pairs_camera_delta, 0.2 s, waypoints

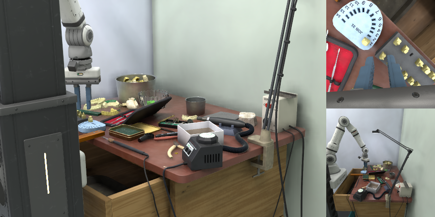R -253 -10 1552, 2 96 27, -100 1 3, 21. Base. Camera 469, -2 -96 -27

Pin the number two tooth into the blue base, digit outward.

position x=-10 y=-3 z=+12 rotation rx=-0.4 ry=-18.0 rz=-5.1 grip=+1 | base forward=+0 left=+0 turn_left=+0.0
